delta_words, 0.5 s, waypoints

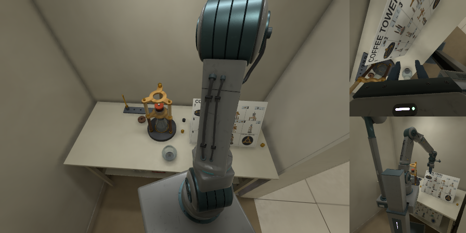R 203 550 484, -7 100 -5, 55 0 -83, 40. Base. Head -19 52. Camera 861, 0 79 62, 100 0 0

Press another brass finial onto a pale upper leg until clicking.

R right 175 down 82 near 50 tipaway 1 cw 27 tipright 3 B500500500
